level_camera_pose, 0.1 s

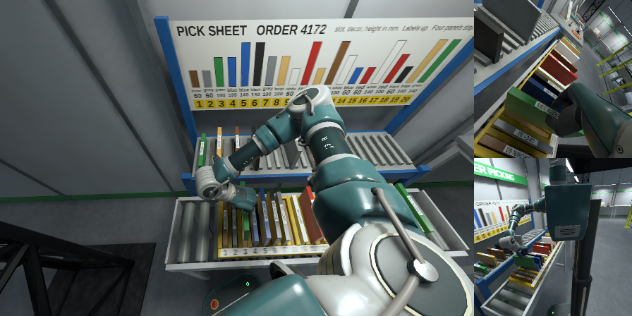R 27 611 255, 2 100 -1, 100 -2 4, 3, tips 15 34 123, 16 60 125, 7 45 63, -10 42 56, -22 41 51. Base. Head -26 52. Camera 1577, 0 79 61, 100 0 0
R507653314502600499600498504003t500500500i500500500m500500500r500500500l500500500 B500500500 E500500

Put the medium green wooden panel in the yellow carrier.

R507660310501600499600499504000t505535482i508465480l501499500 E501499
